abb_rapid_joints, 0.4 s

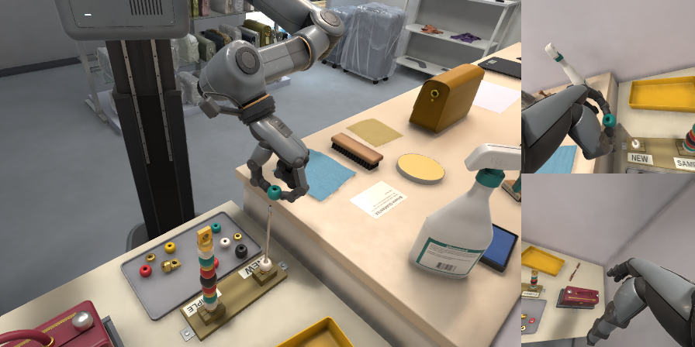R joints 77 64 -36 101 -109 98 -134, 549 -129 551, 0 0 -100, 100 0 0, 96, tips 17 -13 122, 29 106 123, 6 107 125, -18 107 121. L joints 32 57 -50 116 23 -94 114, 572 242 231, 13 -12 -98, -59 -80 1, 9, tips 17 -28 108, 25 -63 109, 6 -45 63, -14 -43 57. Torso joints 793. Base. Camera 977 97 606, -76 22 -61, 24 97 4
T_ROB_R: MoveAbsJ [77.2,64.0,-35.7,100.7,-109.1,98.2,-133.7], vmax, fine, tool0;
T_ROB_R: g_MoveTo 96.0;
T_ROB_R: Set_thumb [16.8,-12.7,121.9];
T_ROB_R: Set_index [29.1,106.0,123.5];
T_ROB_R: Set_middle [5.6,107.0,124.6];
T_ROB_R: Set_ring [-18.0,106.8,121.1];
T_ROB_L: MoveAbsJ [32.3,56.5,-49.9,116.2,23.1,-93.8,113.6], vmax, fine, tool0;
T_ROB_L: g_MoveTo 9.5;
T_ROB_L: Set_thumb [17.1,-27.9,107.5];
T_ROB_L: Set_index [25.4,-62.8,108.7];
T_ROB_L: Set_middle [5.6,-45.0,62.9];
T_ROB_L: Set_ring [-13.5,-42.7,56.6];
Set_torso [792.5];
Set_base [0.0,0.0,0.0];

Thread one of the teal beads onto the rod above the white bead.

T_ROB_L: MoveAbsJ [32.2,56.5,-49.7,115.9,23.2,-93.5,113.7], vmax, fine, tool0;
T_ROB_L: g_MoveTo 0.0;
T_ROB_L: Set_thumb [19.0,-33.0,105.5];
T_ROB_L: Set_index [25.5,-57.3,106.6];
T_ROB_L: Set_middle [5.6,-45.0,62.8];
T_ROB_L: Set_ring [-13.5,-43.0,56.7];
